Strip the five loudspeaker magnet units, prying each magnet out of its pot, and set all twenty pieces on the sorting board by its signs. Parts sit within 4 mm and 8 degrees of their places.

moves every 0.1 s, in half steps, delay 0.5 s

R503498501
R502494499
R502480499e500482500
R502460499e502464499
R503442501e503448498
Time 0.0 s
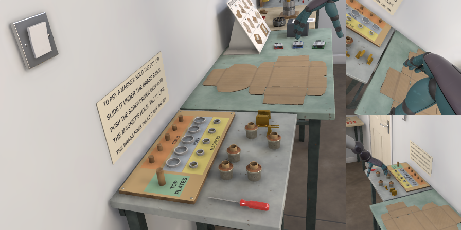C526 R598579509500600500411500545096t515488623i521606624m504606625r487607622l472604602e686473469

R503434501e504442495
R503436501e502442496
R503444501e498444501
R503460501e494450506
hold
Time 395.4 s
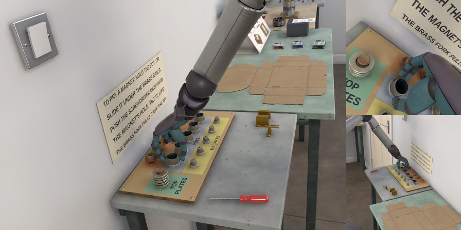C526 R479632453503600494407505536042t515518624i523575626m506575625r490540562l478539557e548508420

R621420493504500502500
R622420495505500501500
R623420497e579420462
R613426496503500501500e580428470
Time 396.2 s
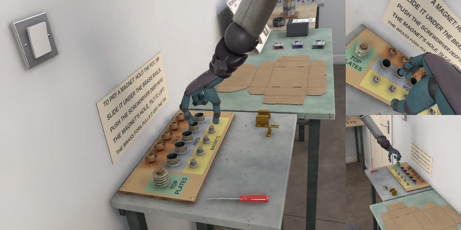C526 R508604452500600499407501536050t515514625i524579626m506579625r490540566l479539559e567479409

hold
hold
hold
hold
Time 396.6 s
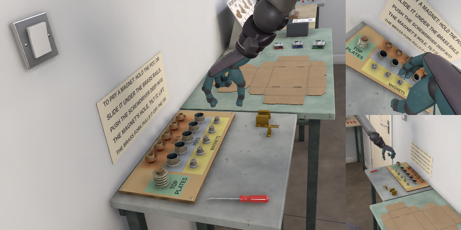C526 R521596451500600500407500536050t515514625i524579626m506579625r490540566l479539559e577470406

R503498501
hold
hold
hold
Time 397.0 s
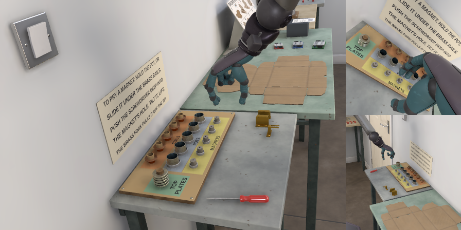C526 R521595451500600500407500536050t515514625i524579626m506579625r490540566l479539559e578470406

hold
hold
hold
hold
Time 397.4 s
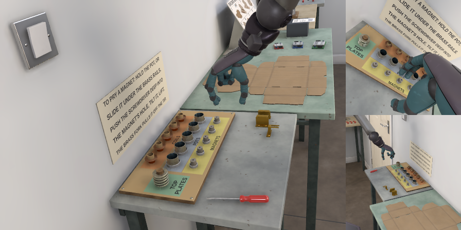C526 R521595451500600500407500536050t515514625i524579626m506579625r490540566l479539559e578470406

hold
hold
hold
hold
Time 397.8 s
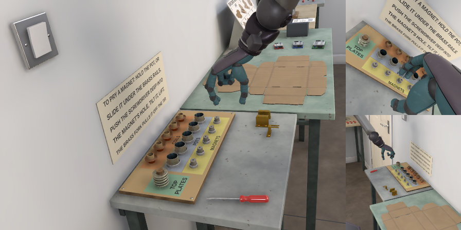C526 R521595451500600500407500536050t515514625i524579626m506579625r490540566l479539559e578470406

done
